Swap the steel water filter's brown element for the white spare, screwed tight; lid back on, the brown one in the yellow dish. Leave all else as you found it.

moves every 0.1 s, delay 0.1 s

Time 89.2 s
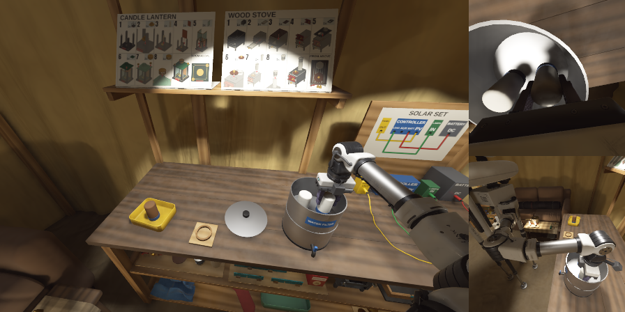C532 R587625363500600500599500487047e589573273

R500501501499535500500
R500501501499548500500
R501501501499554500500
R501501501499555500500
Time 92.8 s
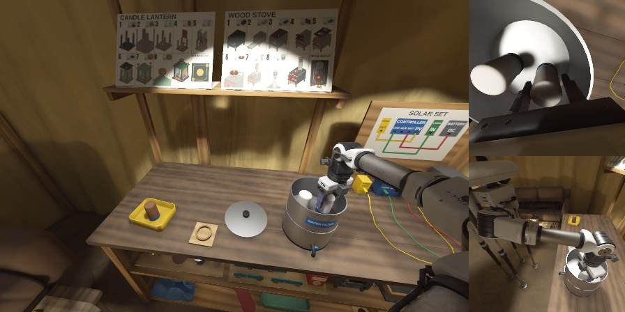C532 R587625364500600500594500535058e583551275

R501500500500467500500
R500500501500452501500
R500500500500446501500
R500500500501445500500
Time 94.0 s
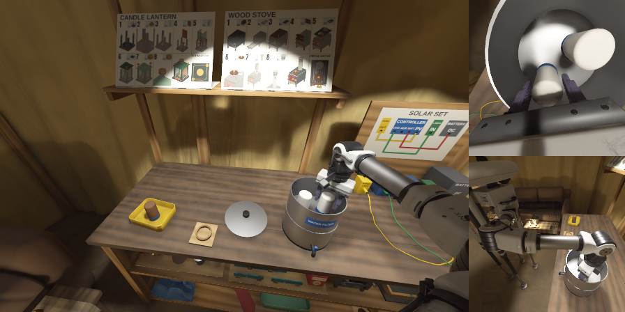C532 R587625364500600500420500559058e587562273

R500500500500444501500
R500500500500445501500
R500500500501445501500
R500500500501445500500
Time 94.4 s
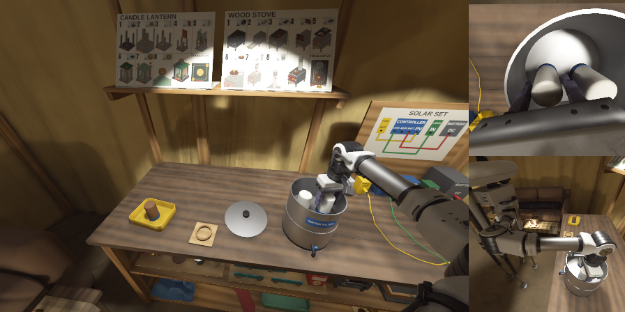C532 R587625364500600500402500480058e588565273

R500500500500445500500
R500500500500445500500
R500500501500445501500
R500500500500447501500
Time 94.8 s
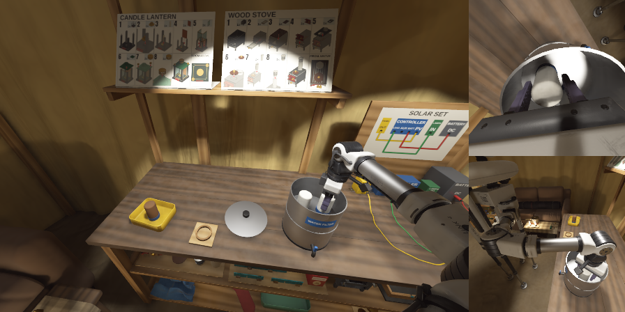C532 R587625364500600500449500414058e588568273

R500500500500457500500
R500500500500470500500
R500500500500484500500
hold
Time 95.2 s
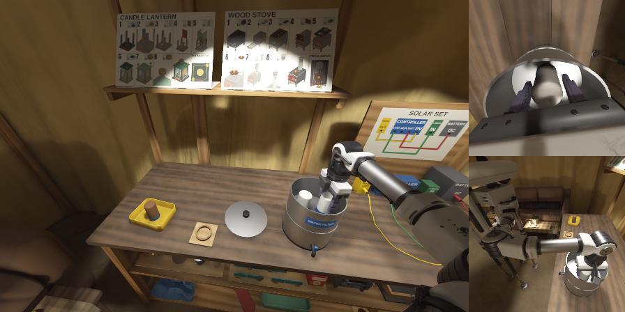C532 R587625364500600500511500401058e588570273

hold
R500500500500500500460
R500500500500500500460
R500500500500500500460
hold
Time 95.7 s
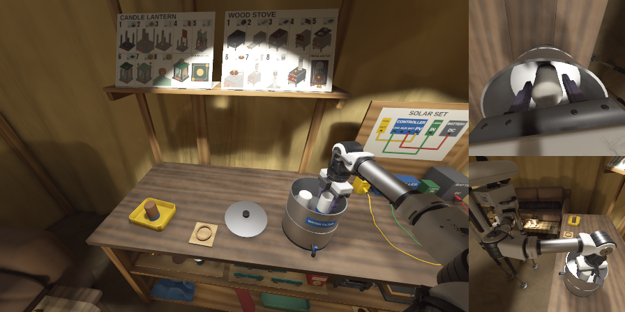C532 R587625364500600500516500401058e588570273

R500500500500500500460
R500500500500501500490
R500500500500501500490
R500500500500500500490
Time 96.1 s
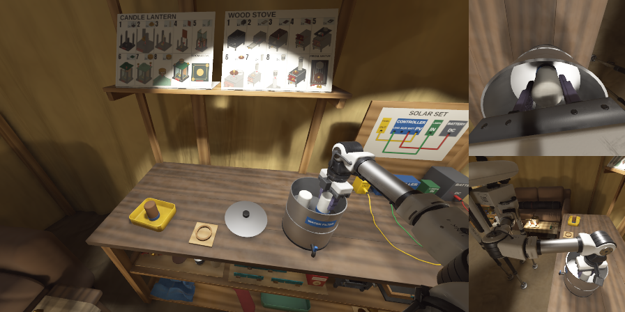C532 R587625364500600500515500401047e588570273

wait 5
R500501500500508500500
R500501500500519500500
R500501500500534500500
R500501500500547500500
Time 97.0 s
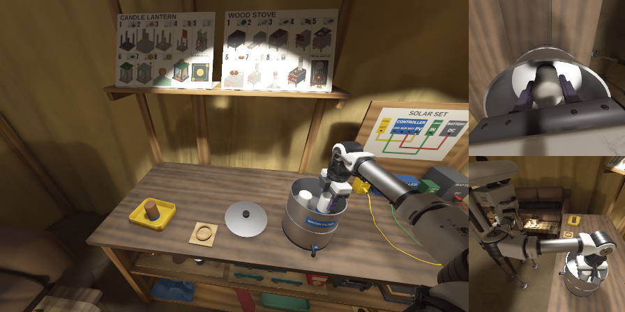C532 R587625364500600500502500400047e588569273

R500501500500554500500
R500501500499555499500
R500501500499555499500
R500501500499555499500
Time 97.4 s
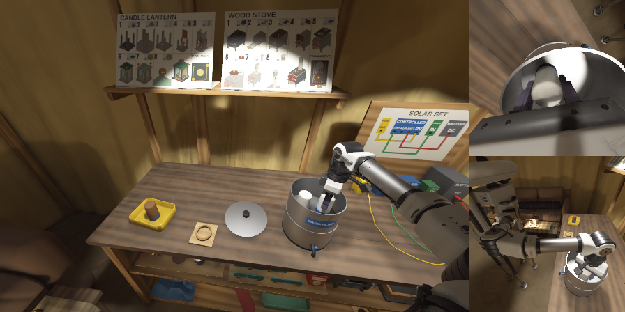C532 R587625364500600500432500426047e588567273

R500501500499555500500
R500501500499556500500
R500501500499556499500
R500501500499555499500
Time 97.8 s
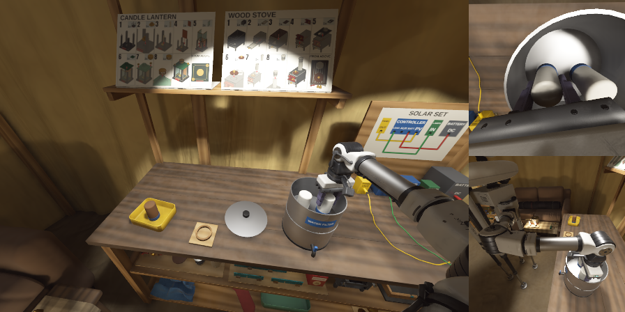C532 R587625364500600501400500501047e587564273

R500501500499555499500
R500501500499555500500
R501501500499555500500
R501501500498555500500
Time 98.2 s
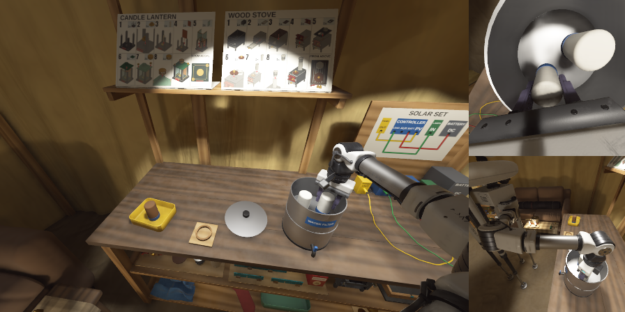C532 R587625364500600501433499575047e587561273

R501501500498556500500
R501501500498556500500
R501500500498555500500
R501500499498555500500
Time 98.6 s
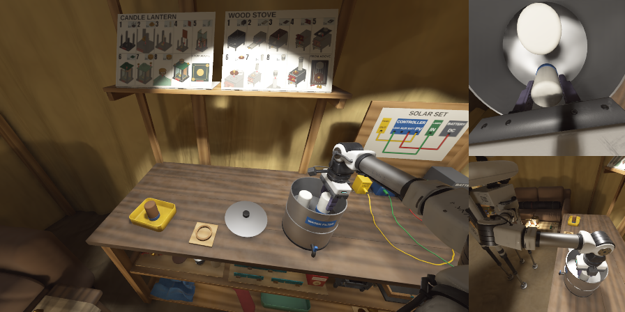C532 R587625364500600501511499599047e585556273

R501500499498555500500e496492504
R501500499498553500500
R501500499498543500500
R501500499498531500511
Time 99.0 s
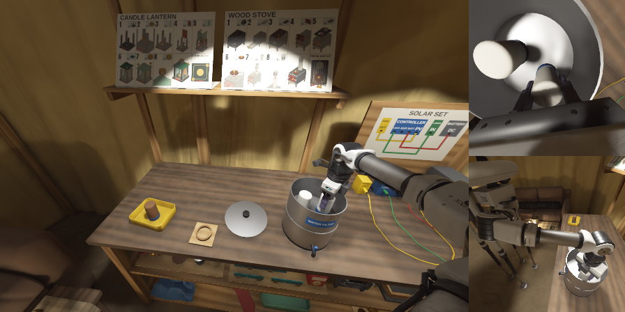C532 R587625364500600502580499560047e584552274

R500500499498516500500
hold
R500500499499501501500
R500500500
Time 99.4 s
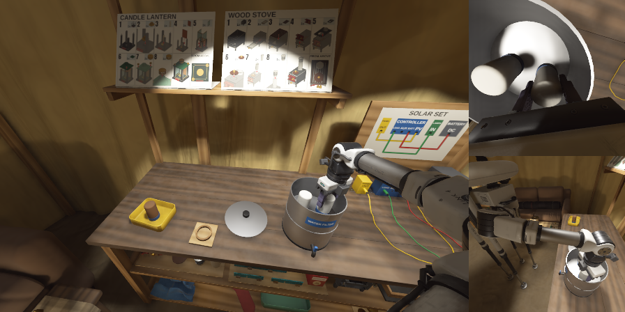C532 R587625364500600501594499535057e583550274

hold
R500500500499498500500
R500500500500491500500
R500500500500482500500
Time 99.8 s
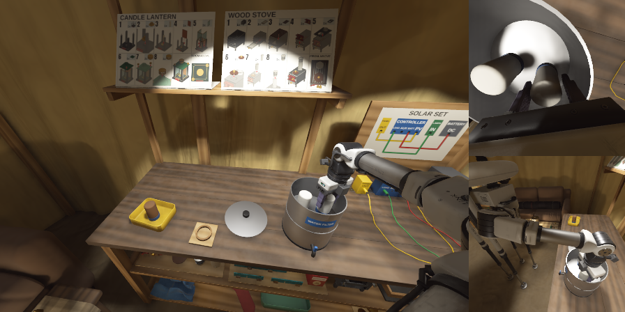C532 R587625364500600500594500535058e583551275

R499500500500467500500
R499500501501452500500
R500501500501446500500
R501500500500445500500
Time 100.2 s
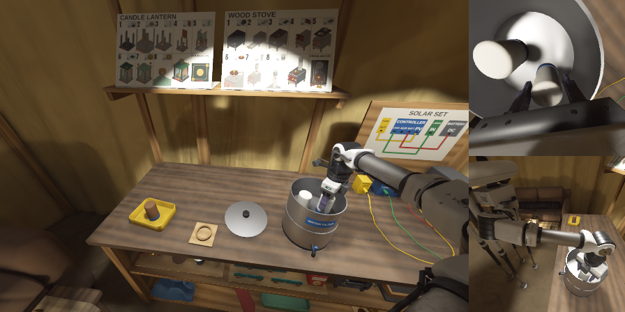C532 R587625364500600500567500575058e584553274

R500500500500445501500
R500500500500445501500
R500500500501445501500
R500500500501445500500
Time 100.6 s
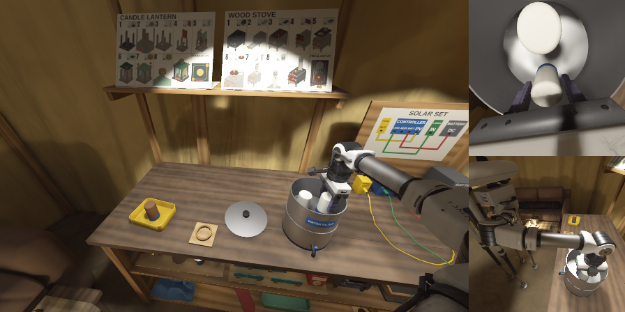C532 R587625364500600500490500599058e585558274

R500500500500445500500
R500500500500445500500
R500500500501445501500
R500501500501444501500
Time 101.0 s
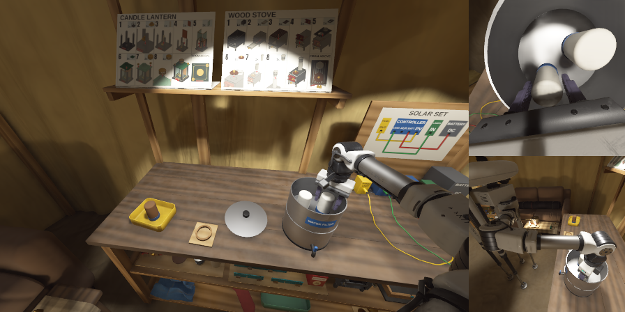C532 R587625364500600500420500559058e587562273

R500500500500444500500
R500500500500445500500
R500500501500445501500
R500500500501445501500
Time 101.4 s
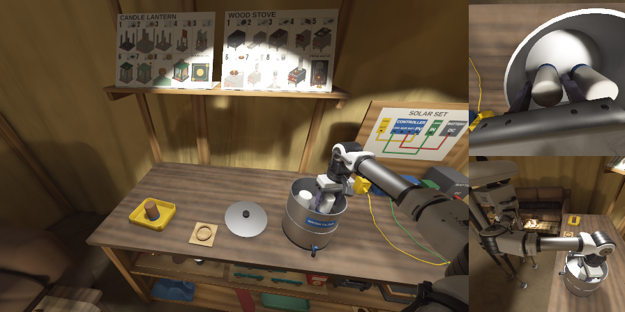C532 R587625364500600500402500480058e587565273

R500500500501445500500
R500500500500445500500
R499500500500445501500
R500500500500447501500
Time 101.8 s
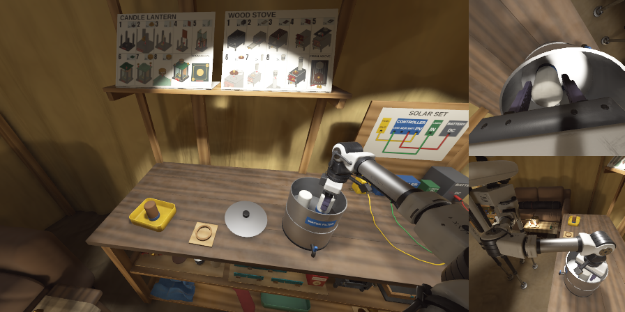C532 R587625364500600500449500414058e588568273

R500500500500457500500
R500500500500470500500
R500500500500484500500
hold
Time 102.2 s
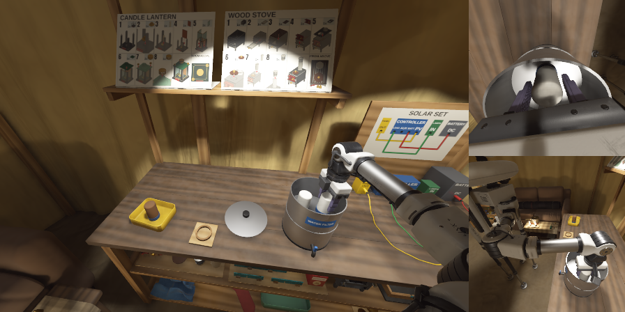C532 R587625364500600500511500401058e588570273

hold
R500500500500500500460
R500500500500500500460
R500500500500500500460
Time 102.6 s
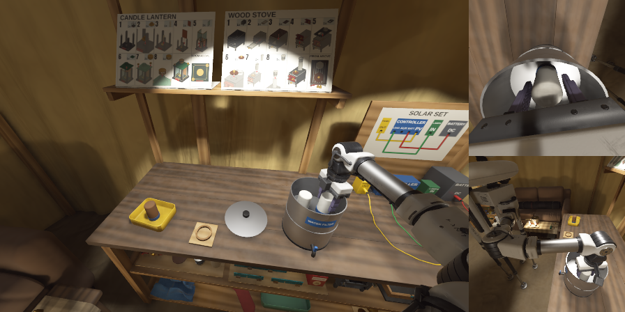C532 R587625364500600500516500401058e588570273

hold
R500500500500500500490
R500500500500500500490
R500500500500502500490
R500501500500509500500
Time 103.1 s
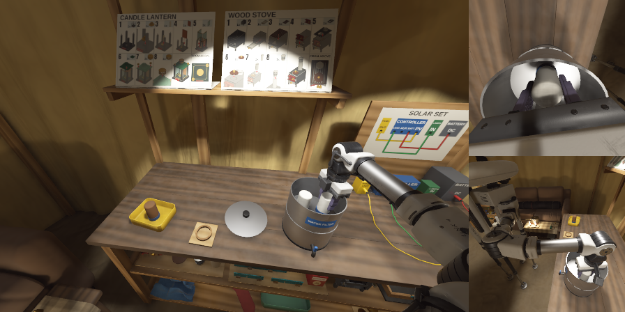C532 R587625364500600500516500401047e588570273

R500501500500518500500
R500501500500533500500
R500501500500548500500
R500501500500554499500
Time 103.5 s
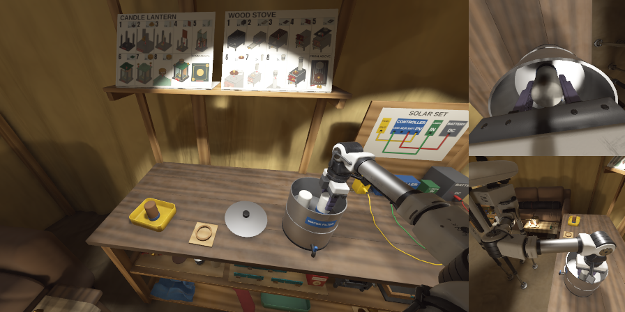C532 R587625364500600500477500403047e588569273

R500501500499555499500
R500501500499555499500
R500501500499555499500
R500501500499555500500
